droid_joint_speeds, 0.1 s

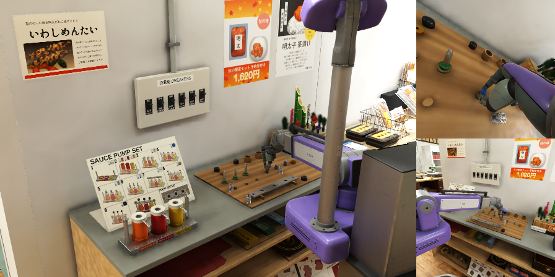R joints 7 81 68 1 -44 -2, 700 -57 42, 0 0 -100, 100 -9 0, 0, tips 15 37 121, 16 62 122, 7 32 76, -8 28 68, -17 30 59. Torso joints 630. Base. Camera -939 933 925, 86 -35 -36, -38 -92 0

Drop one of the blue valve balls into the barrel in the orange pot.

[-0.05, 0.14, -0.017, -0.05, -0.14, 0.08, 1.00, 0.000, 0.000, 0.000, 0.000, 0.000, 0.000, 0.000, 0.000, 0.000, 0.000, 0.000, 0.000, 0.000, 0.000, 0.000, 0.000, 0.000, 0.000, 0.00]
